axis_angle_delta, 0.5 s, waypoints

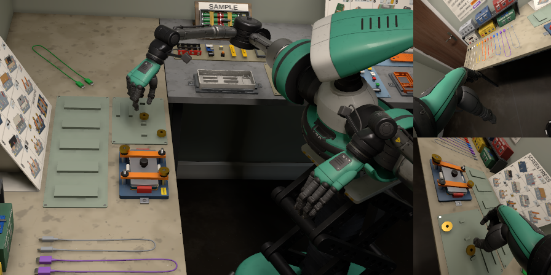R 498 -413 86, 1 0 -100, 94 35 0, 23, tips 15 20 125, 15 73 126, 7 43 74, -10 40 66, -21 39 59. L 398 327 258, 0 -1 -100, -100 1 0, 96, tips 15 12 123, 21 -106 124, 4 -106 125, -13 -107 122, -28 -104 102. Base. Camera 1270 1199 1247, -43 -69 -58, -88 47 10

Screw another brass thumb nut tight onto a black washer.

right position: -2.8 -3.5 -4.4; rotation: -0.08 0.23 -0.97 3.4; gripper: 2.2; thumb: 0.0 0.0 0.0; index: 0.0 0.0 0.0; middle: 0.0 0.0 -0.1; ring: 0.0 0.1 0.0; little: 0.0 0.0 0.0
left position: 0.0 0.0 0.0; rotation: 0.38 0.03 -0.93 0.2
base: 0.0 0.0 0.0
